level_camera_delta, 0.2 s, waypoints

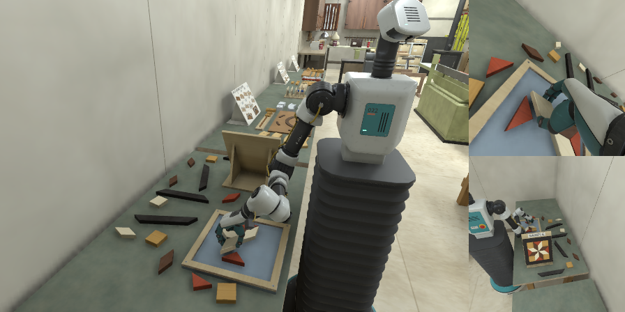R -4 689 741, 0 100 0, -95 0 31, 36, tips 15 22 124, 23 72 126, 7 73 125, -10 42 56, -22 42 51. Base. Camera 745, 1 43 90, 100 -1 0

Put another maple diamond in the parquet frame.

R501515499499500500485t501513497i499492499m500493498r500500500l501499501 B500500500
